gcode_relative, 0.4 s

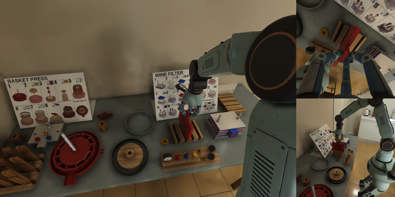R 460 -69 1034, 0 -1 -100, 2 -100 1, 5, tips 0 -15 146, 5 6 143, -6 6 143. Base. Head -9 44. Camera 52 197 1561, 71 -11 -69, -15 -99 0

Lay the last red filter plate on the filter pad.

G91 G1 X-5.0 Y-13.9 Z26.7 A6.1 B-0.4 C-5.7 S18.0
M100 (index) 1.0 -1.1 1.0
M100 (middle) -1.0 -0.1 1.0
